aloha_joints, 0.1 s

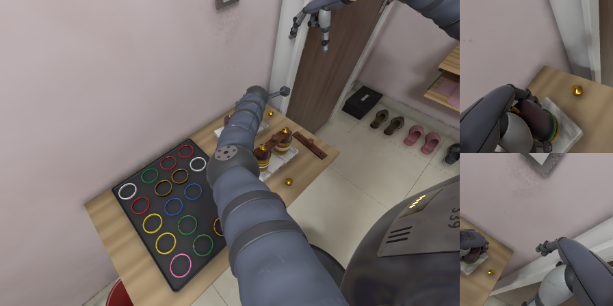R joints 62 69 -43 110 -114 82 -147, 540 -360 323, 0 0 -100, 100 0 0, 96, tips 15 -12 123, 24 105 124, 6 106 125, -10 40 66, -22 39 60. L joints 66 -18 -91 37 50 -42 46, 608 -215 50, -5 -11 -99, -90 43 0, 53, tips 15 -10 124, 24 -78 125, 7 -79 125, -10 -41 60, -21 -41 54. Torso joints 750. Base. Camera 209 222 645, 45 -35 -82, -65 -76 -3
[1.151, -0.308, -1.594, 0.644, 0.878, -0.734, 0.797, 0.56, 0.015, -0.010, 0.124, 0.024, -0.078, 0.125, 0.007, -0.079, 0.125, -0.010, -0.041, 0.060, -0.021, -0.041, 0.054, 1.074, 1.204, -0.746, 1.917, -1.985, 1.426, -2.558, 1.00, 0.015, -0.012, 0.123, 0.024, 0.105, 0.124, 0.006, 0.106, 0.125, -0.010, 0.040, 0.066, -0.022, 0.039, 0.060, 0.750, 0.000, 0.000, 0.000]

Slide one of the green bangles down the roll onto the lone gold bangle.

[1.152, -0.308, -1.594, 0.644, 0.878, -0.734, 0.797, 0.57, 0.015, -0.008, 0.124, 0.024, -0.080, 0.125, 0.007, -0.080, 0.125, -0.010, -0.041, 0.060, -0.021, -0.040, 0.055, 1.074, 1.204, -0.746, 1.917, -1.985, 1.426, -2.558, 1.00, 0.015, -0.012, 0.123, 0.024, 0.105, 0.124, 0.005, 0.106, 0.125, -0.010, 0.040, 0.066, -0.021, 0.039, 0.060, 0.750, 0.000, 0.000, 0.000]
